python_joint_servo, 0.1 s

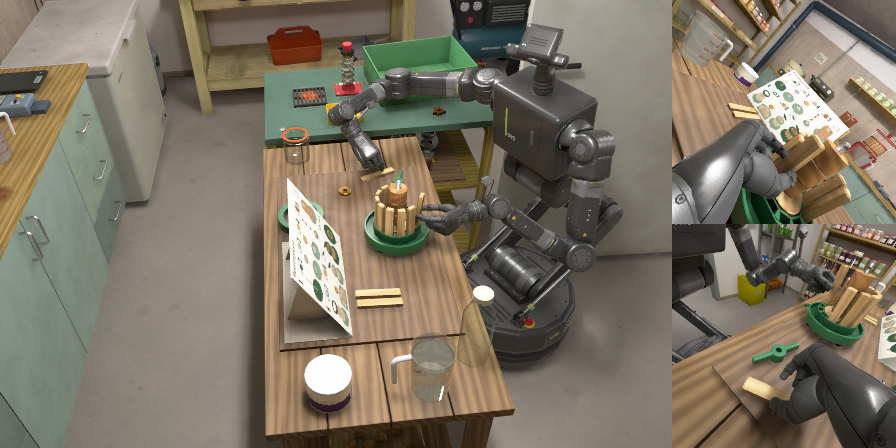R joints 82 58 -72 78 122 -93 -57, 454 -299 62, -36 3 -93, 7 100 0, 16, tips 15 25 125, 16 70 126, 6 43 74, -10 40 66, -21 39 60. L joints 23 21 -28 126 -5 -46 116, 536 58 135, 56 -82 -10, -82 -57 1, 10, tips 15 -29 125, 15 -64 125, 6 -44 65, -10 -43 57, -21 -41 52. Torso joints 195. Base. Camera 1410 1124 1286, -36 -66 -66, -86 51 -4
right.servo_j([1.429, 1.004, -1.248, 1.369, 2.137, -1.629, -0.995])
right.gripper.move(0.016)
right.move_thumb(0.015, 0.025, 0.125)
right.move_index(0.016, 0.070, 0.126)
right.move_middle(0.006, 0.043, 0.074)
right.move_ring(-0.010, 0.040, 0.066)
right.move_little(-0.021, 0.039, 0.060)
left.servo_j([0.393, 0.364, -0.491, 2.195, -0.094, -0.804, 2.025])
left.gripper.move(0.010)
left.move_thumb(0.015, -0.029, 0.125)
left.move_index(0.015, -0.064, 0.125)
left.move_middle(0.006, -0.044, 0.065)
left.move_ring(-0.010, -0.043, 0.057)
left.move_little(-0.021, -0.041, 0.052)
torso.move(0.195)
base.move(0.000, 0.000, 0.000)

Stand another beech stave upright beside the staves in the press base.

right.move_thumb(0.016, 0.025, 0.125)
right.move_index(0.015, 0.070, 0.126)
right.move_little(-0.022, 0.039, 0.059)
left.servo_j([0.383, 0.363, -0.489, 2.189, -0.100, -0.791, 2.025])
left.gripper.move(0.000)
left.move_thumb(0.016, -0.036, 0.123)
left.move_index(0.016, -0.057, 0.124)
left.move_middle(0.006, -0.045, 0.065)
left.move_little(-0.022, -0.041, 0.052)
